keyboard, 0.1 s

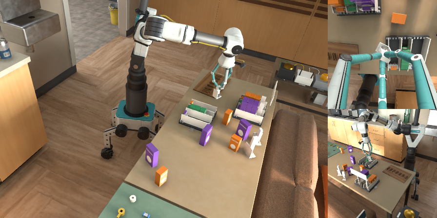R 364 797 1208, 1 100 10, -83 6 -55, 7, tips 0 -8 197, 10 5 198, -9 6 199. Base. Camera 1781, 5 63 78, 100 -8 0

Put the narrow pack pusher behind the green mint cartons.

> z10 B 14 -21 0.1
